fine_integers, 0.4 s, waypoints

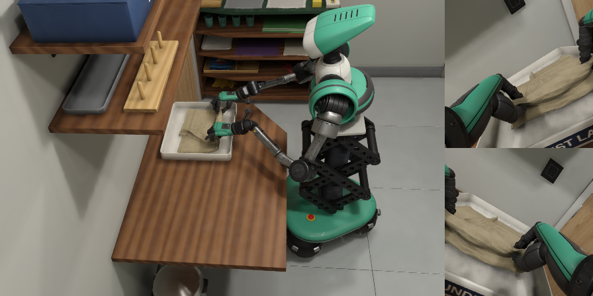R 584 -78 59, 48 17 -86, 87 1 49, 4, tips 12 31 123, 21 47 125, 4 53 124, -13 48 121, -28 88 109. L 579 100 57, 47 -15 -87, -88 1 -48, 4, tips 17 -33 123, 22 -49 125, 4 -54 122, -13 -48 122, -27 -85 110. Base. Camera 247 1625 1552, 14 -69 -71, -99 -12 -7
58382,-7813,5925,19399,20505,6900,382,1228,3134,12334,2090,4737,12467,393,5296,12380,-1252,4847,12052,-2814,8848,10948,57903,10035,5734,-19459,20398,-6489,365,1693,-3268,12328,2178,-4902,12524,438,-5366,12249,-1256,-4762,12165,-2727,-8520,10954,0,0,0

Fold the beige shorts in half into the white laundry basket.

58975,-8001,8583,19463,20453,6767,0,1860,5930,11182,1887,3061,11680,466,4799,12096,-1230,4704,11981,-2714,8841,10950,58567,9990,8519,-19301,20577,-6188,0,1881,-5834,11261,1856,-3061,11610,483,-5170,12179,-1201,-4779,12113,-2726,-8525,10952,-3,1,-2
